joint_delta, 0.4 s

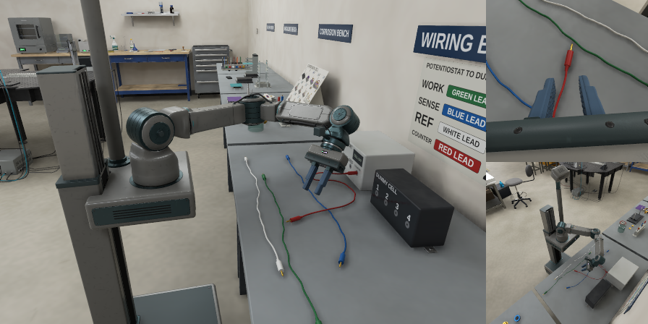R joints -29 91 -94 88 -128 -93 88, 505 -198 932, -53 -33 -78, -52 85 0, 30. Torso joints 533. Base. Camera 140 -969 1375, 19 90 -40, 98 -21 -1

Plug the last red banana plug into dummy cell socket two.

R558510508491512440591500 T495 B500500500
